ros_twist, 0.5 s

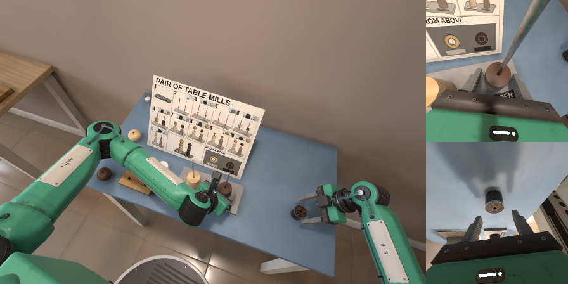R 581 -324 71, -19 47 -86, -92 -38 0, 66. L 522 -49 56, 68 -18 -71, -25 -97 1, 67. Base. Camera 242 -109 806, 50 21 -84, 45 -89 4

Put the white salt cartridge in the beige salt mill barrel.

right_twist: {linear: {x: 0.000, y: -0.001, z: 0.000}, angular: {x: 0.00, y: 0.00, z: 0.00}}
right_gripper: {position: 0.066}
left_twist: {linear: {x: -0.114, y: 0.071, z: 0.059}, angular: {x: 0.01, y: 0.04, z: -0.11}}
left_gripper: {position: 0.067}
cmd_vel: {linear: {x: 0.000, y: 0.000}, angular: {z: 0.000}}
